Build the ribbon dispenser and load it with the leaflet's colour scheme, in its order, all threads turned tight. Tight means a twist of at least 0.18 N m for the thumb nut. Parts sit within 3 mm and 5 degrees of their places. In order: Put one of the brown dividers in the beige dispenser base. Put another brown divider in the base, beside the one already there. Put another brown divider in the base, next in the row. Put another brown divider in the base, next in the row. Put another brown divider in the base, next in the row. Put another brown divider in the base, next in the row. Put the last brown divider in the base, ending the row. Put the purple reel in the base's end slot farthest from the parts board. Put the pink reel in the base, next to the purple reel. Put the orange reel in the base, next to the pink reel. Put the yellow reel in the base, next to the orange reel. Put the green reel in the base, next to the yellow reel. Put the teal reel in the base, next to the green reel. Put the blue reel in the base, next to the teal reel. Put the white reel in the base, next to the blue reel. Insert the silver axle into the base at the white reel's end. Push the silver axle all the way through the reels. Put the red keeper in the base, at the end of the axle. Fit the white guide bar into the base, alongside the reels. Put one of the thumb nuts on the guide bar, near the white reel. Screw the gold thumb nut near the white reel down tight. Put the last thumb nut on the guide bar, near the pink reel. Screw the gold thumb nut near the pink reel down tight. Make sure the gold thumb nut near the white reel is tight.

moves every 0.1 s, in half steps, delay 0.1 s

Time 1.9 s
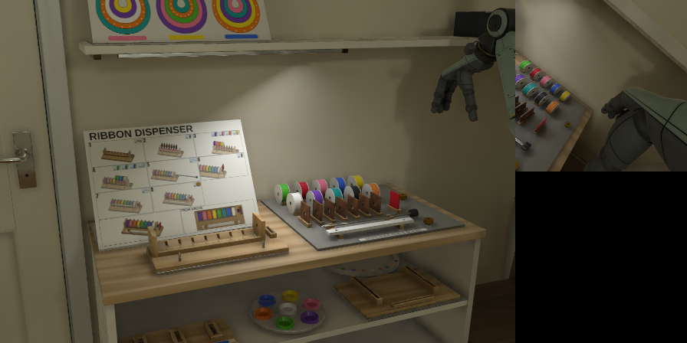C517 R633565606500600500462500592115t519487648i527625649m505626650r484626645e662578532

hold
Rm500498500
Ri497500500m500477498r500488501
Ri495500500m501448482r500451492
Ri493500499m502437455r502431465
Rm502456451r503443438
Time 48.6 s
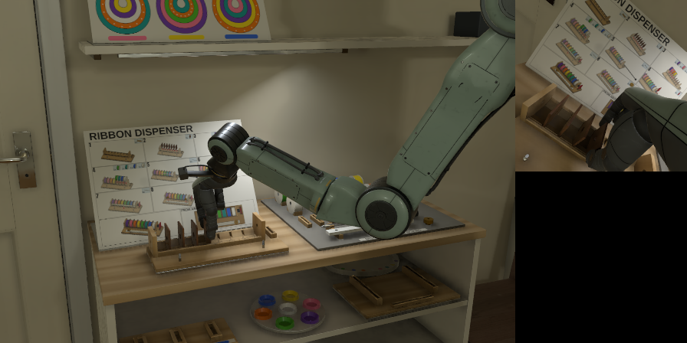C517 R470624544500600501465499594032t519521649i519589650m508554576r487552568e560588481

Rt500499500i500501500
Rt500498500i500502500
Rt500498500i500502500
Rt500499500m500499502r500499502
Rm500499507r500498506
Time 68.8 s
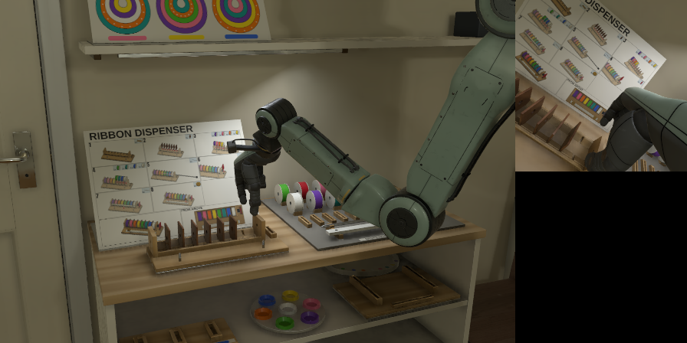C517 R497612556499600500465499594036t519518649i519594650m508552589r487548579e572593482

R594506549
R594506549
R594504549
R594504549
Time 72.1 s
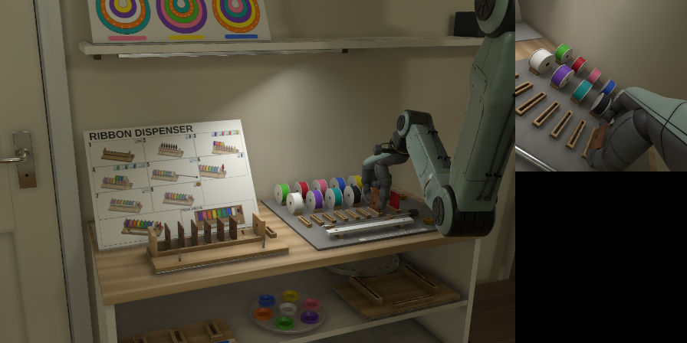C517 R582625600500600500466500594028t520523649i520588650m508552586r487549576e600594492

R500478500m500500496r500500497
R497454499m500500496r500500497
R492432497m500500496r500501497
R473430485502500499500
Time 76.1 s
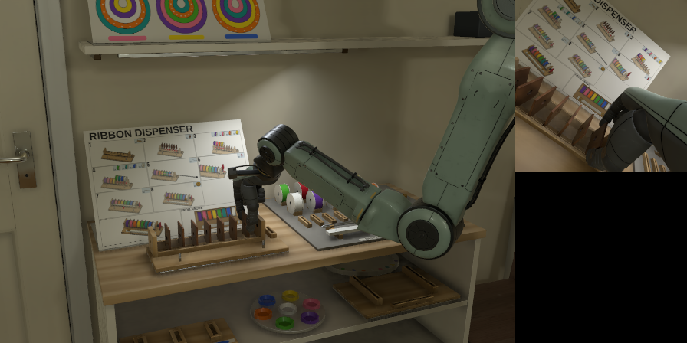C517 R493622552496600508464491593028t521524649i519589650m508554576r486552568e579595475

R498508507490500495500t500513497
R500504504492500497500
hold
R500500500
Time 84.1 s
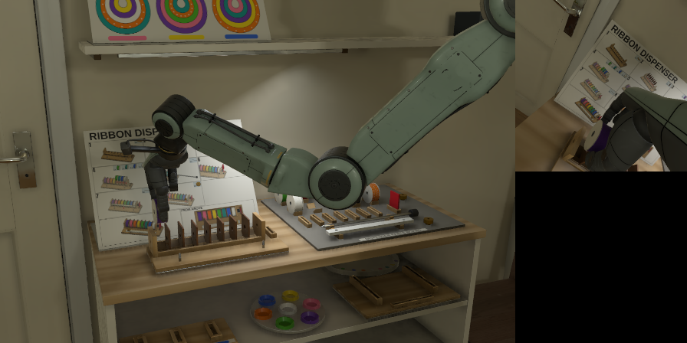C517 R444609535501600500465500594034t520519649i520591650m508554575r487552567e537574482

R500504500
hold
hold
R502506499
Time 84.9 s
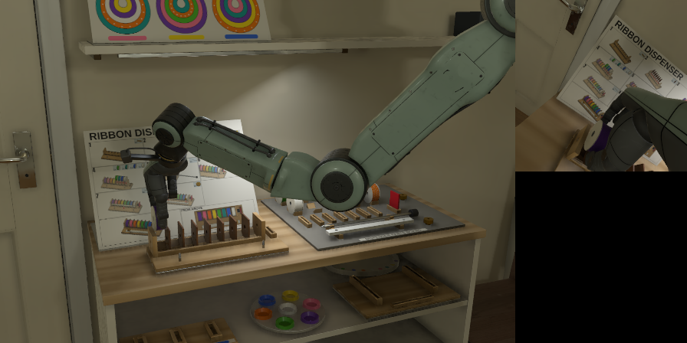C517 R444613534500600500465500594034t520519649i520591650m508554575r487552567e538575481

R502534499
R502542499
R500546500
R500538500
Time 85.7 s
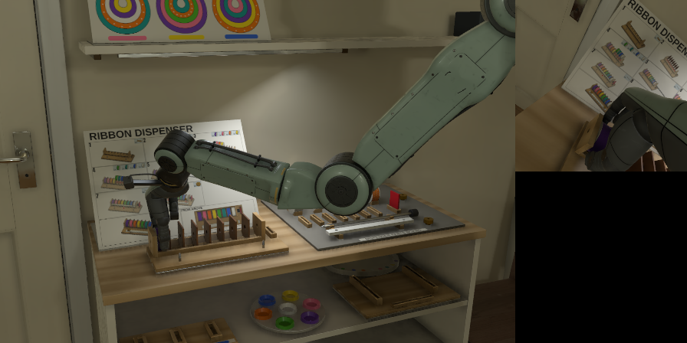C517 R444626534500600500465500594036t520518649i520592650m508554575r487552567e540577481

R500502500t500499500i500501500
Rt500499500
Rt500498500i500502500
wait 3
R500482500t500498500i500501500
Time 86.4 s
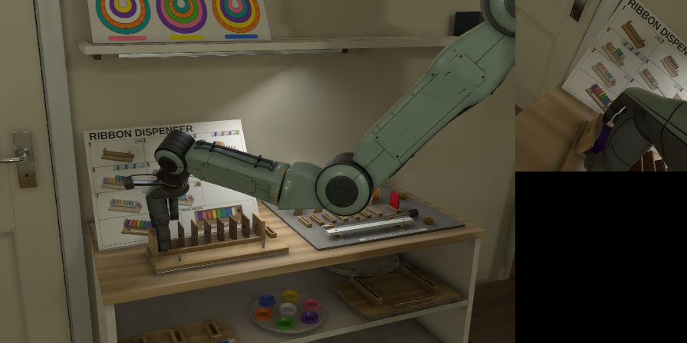C517 R444626534500600500465500594039t520516649i520595650m508554575r487552567e540577481

R500462500i500503500m500499506r500498505
R500448500m500498509r500498506
R505444502m500499510r500499506
R525454514m500500507r500499506
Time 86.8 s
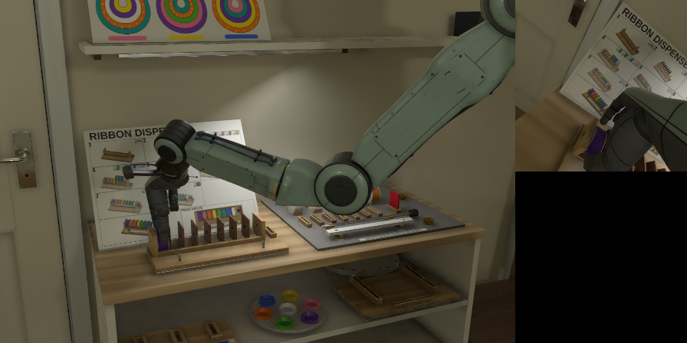C517 R444619534500600500465500594042t520514649i520597650m508553581r487550571e540576481

R548470529m500500505r500499506
R570486542r500498505
R586496550
R593502552
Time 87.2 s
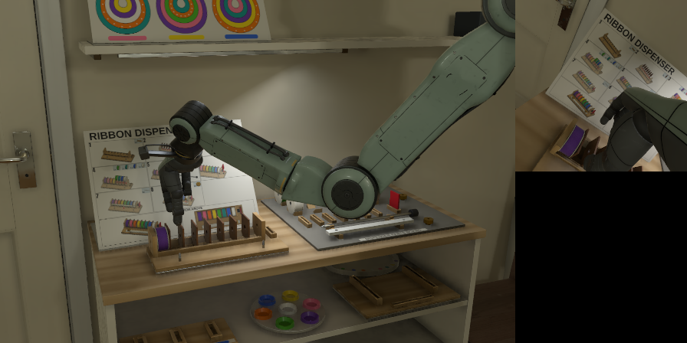C517 R456612541499600500465500594042t520514649i520598650m508552589r487548579e549582483

R593504552
R591504553501502497500
R591504553
R591506553
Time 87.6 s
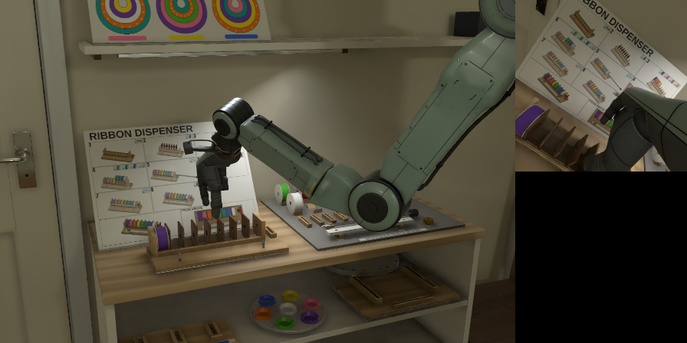C517 R474612552500600500465500594042t520514649i520598650m508552589r487548580e559587485

R590506551
R591504553
R591504553
R591504553
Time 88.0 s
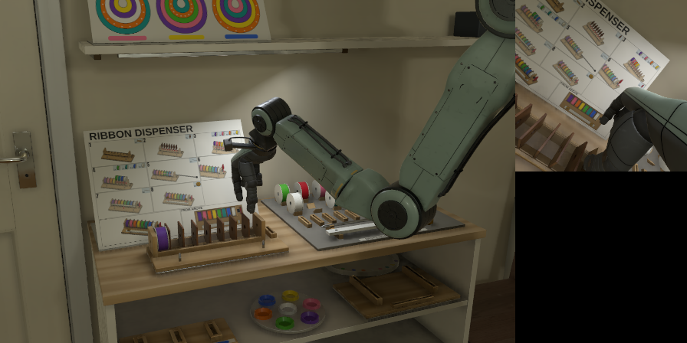C517 R495613563500600500465500594042t520514649i520598650m508552589r487548580e570591486

R588504556500502500500
R584504562
R578502569m500500501
R570504576
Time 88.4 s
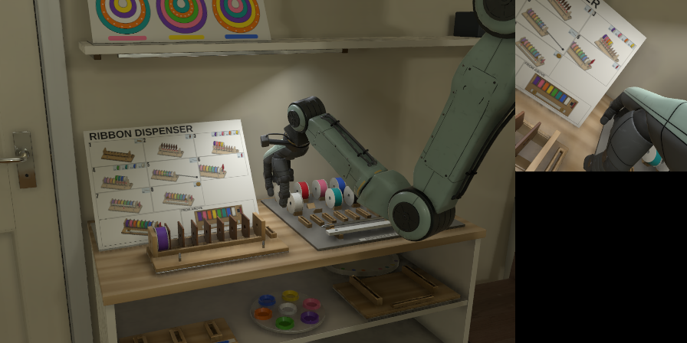C517 R517614578499600500466500594042t520514649i520598650m508552589r487548580e580592490

R564504583
R556502590
R549502593
R545502594
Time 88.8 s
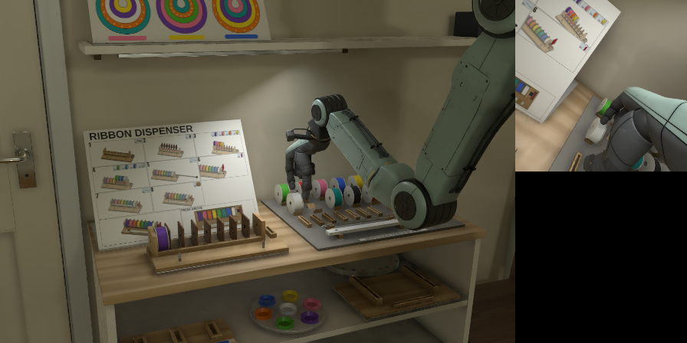C517 R529615594500600500466500594042t520514649i520598650m508552590r487548580e581590497

R543502595
R543502595
R541502596
R538502586
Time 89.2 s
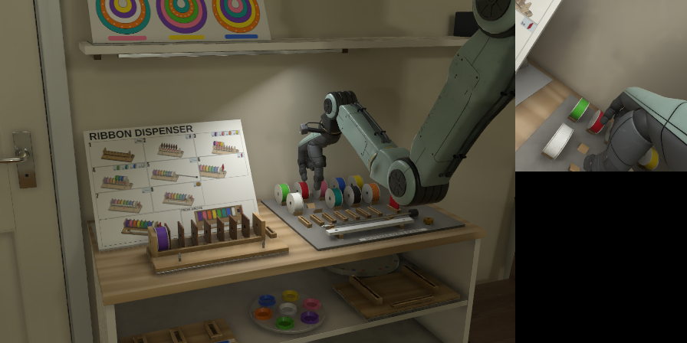C517 R539615615500600499466501594042t520514649i520598650m508552590r487548580e582583512

R533500575
R523500553
R513500534
R505500513
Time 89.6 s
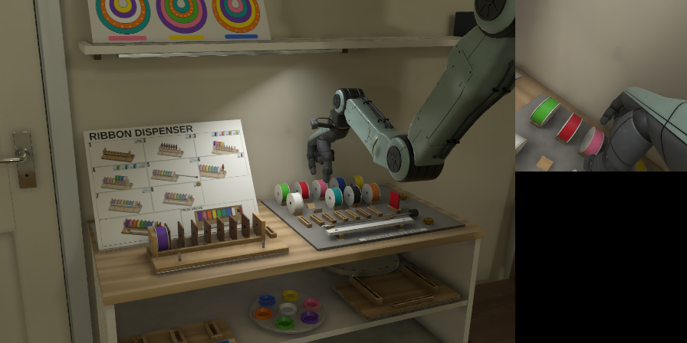C517 R547616633500600499466501594042t520514649i520598650m508552590r487548580e584574525

hold
R498500501
R498500501
R500502500t500502500i500499500
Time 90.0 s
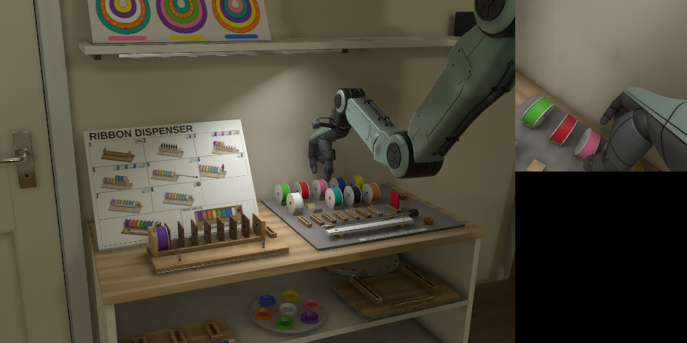C517 R548616634500600500466500594042t520514649i520598650m508552590r487548580e584574525

R500514500t500504500i500496500m500500499
R498526501t500501500i500499500m500501500
R498540501
R498548501t500501500i500498500
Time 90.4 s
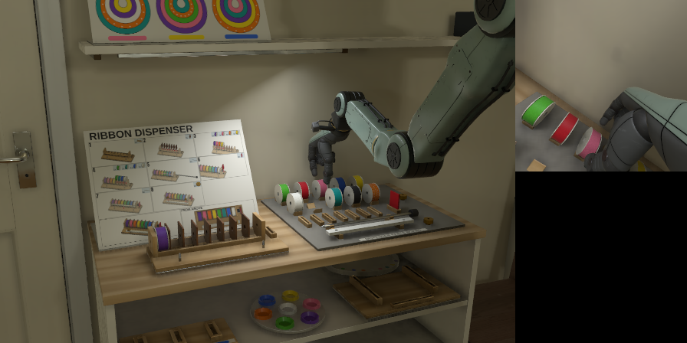C517 R548619634500600500466500594038t520516649i520595650m508552589r487548580e584574525

R500542500t500505500i500495500
R500526500
R500512500t500499500i500495500
Rt500503500m500499499
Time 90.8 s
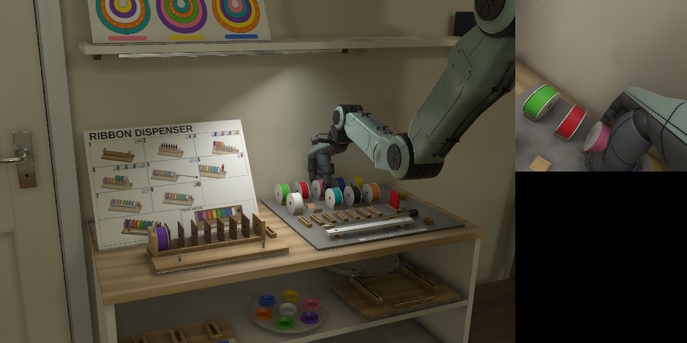C517 R547627634500600500466500594036t520518649i520593650m508553590r487548580e584575524

Rt500509499i500492499m500499496r500501497
Rt501515498i501489498r500500496
Rt501513498m500500496
R500492500t501515498i502487498m500500496r500500497
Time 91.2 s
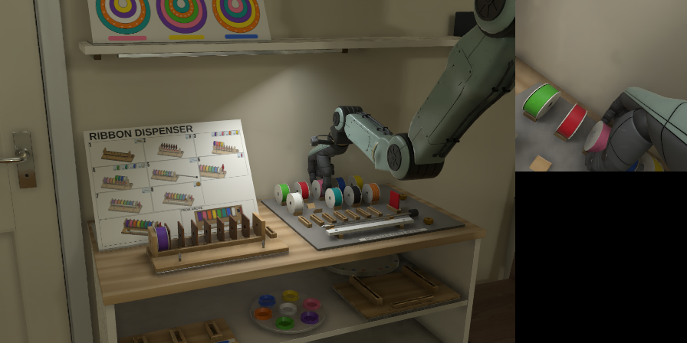C517 R547628634500600500466500594033t520519649i519591650m508552586r487548576e584575524

R500482500m500500496r500500497
R500456500t500513498m500500496r500500497
R500434500m500500496r500501497
R499426498m500500496r500501497
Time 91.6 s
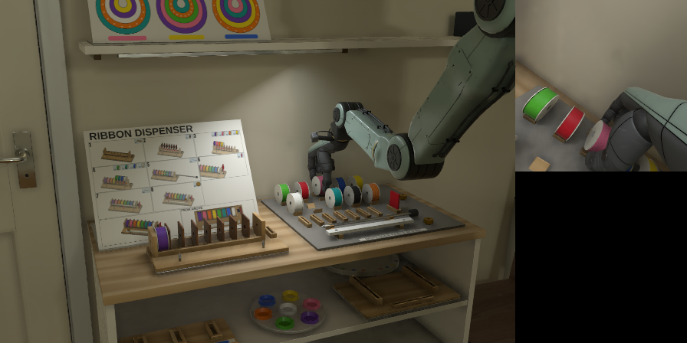C517 R547621634500600500466499594033t520520649i520591650m508552581r487548573e584575525

R496432491
R484446465499500503500i501486498m500501497r500501497
R471462436498500505500
R462480414496498506500
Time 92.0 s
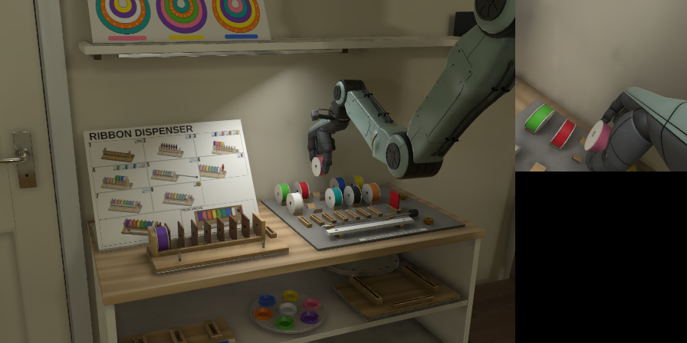C517 R546608631499600501466499594033t519520648i520591650m508553577r487550570e583575524

R457492405494498507500t501514498m500501499r500502499
R456500403494498507500
R458502403496500506500
R457502401495500508500
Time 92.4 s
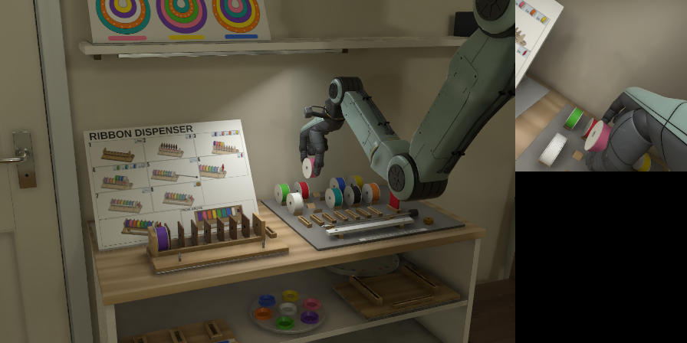C517 R537605611494600499466499594034t519520648i519591650m508554575r487552568e582584511

R455502400495498508500
R448502404496498506500
R441502409496498506500
R432502417
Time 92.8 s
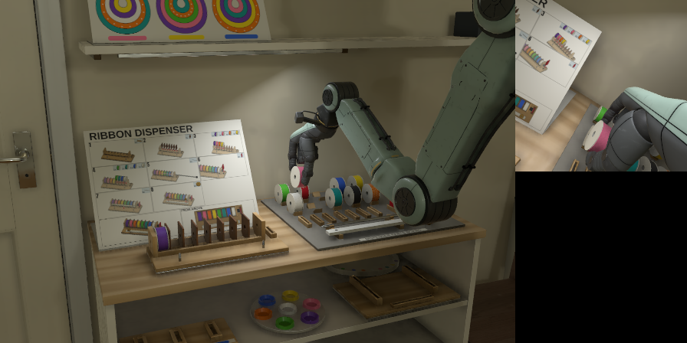C517 R527606589488599497466499594034t519520648i519591650m508554575r487552568e582590497

R426502424497500503500
R419500428497500503500
R413500437
R409500443
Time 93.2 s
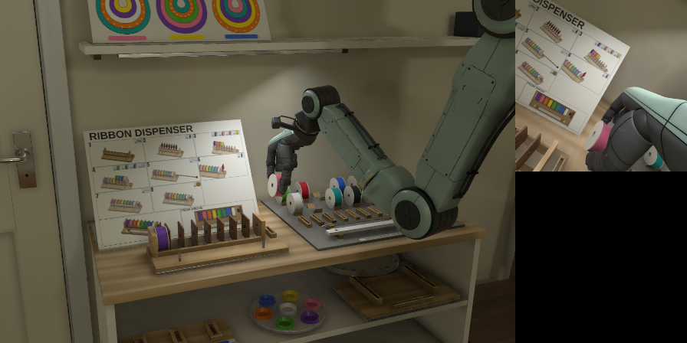C517 R508606570486599496465499594034t519520648i519591650m508554575r487552568e577592488

R408500445
R406500446
R407500444
R407498444
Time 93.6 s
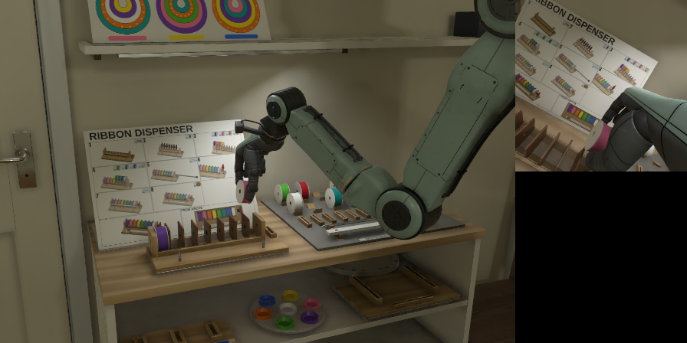C517 R490606559486599495465500594034t519520648i519591650m508554575r487552568e570591486

R408500445
R408500445
R411500447
R419504450
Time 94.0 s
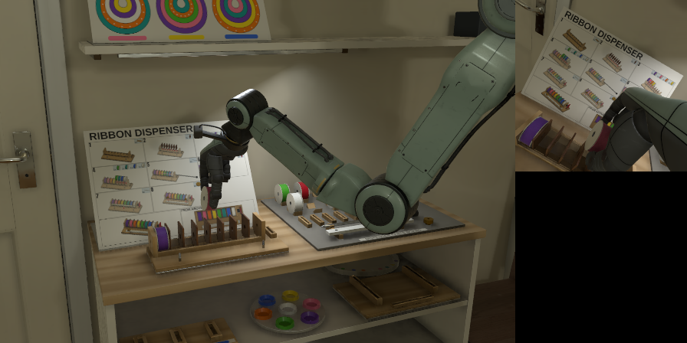C517 R469606547486599495465500594034t519520648i519591650m508554575r487552568e559587484

R430512458
R453518473
R475518486
R492512495
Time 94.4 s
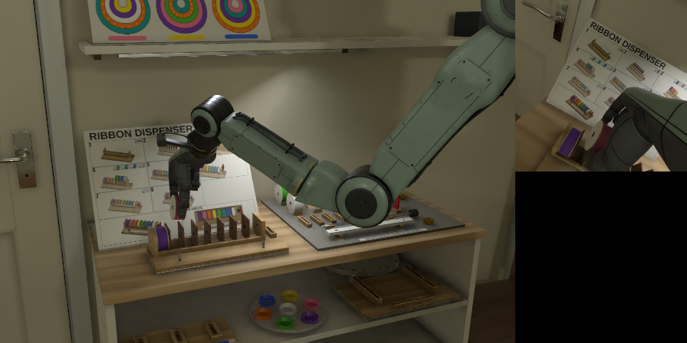C517 R453609538486599495465500594034t519520648i519591650m508554575r487552568e550583482

hold
hold
hold
R503508501
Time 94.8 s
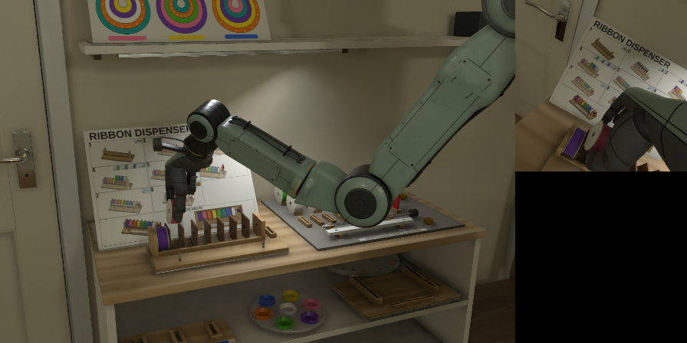C517 R452610537485599495465500594034t519520648i519591650m508554575r487552568e550583482

R505514502
R503514501499500498500
R498508501500500496500
R496504500502500495500
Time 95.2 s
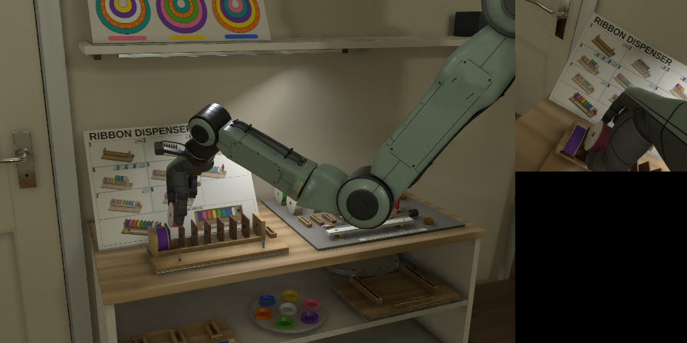C517 R453612538487599495465500594034t519520648i519591650m508554575r487552568e550583482

R497504497503500492500
R497506497503500492500
R495506498503500492500
R495514498505500490500
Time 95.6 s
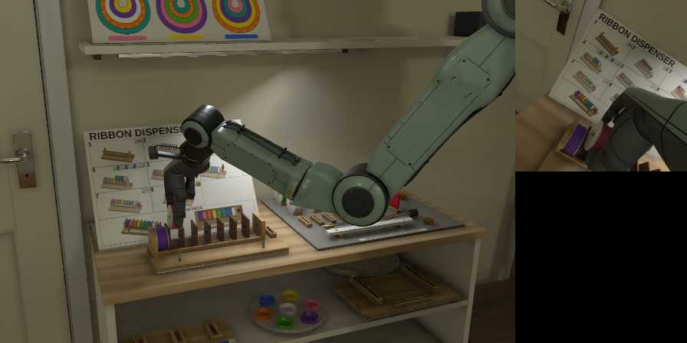C517 R452614537492600497465500594034t519520648i519591650m508554575r487552568e548582482

R493522498506500487500
R495536498503500490500
R497544499502500495500
R502542499
